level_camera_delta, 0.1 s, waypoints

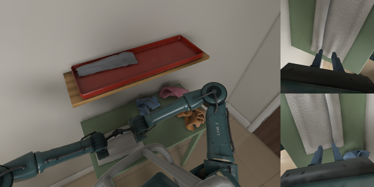R -38 777 415, -15 94 31, -42 -34 84, 30. L -199 777 337, -16 94 31, 41 35 -84, 30. Base. Camera 836, -1 75 67, 100 1 0

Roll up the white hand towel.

R512496476482500491503 L511496477482500491503 B500500500
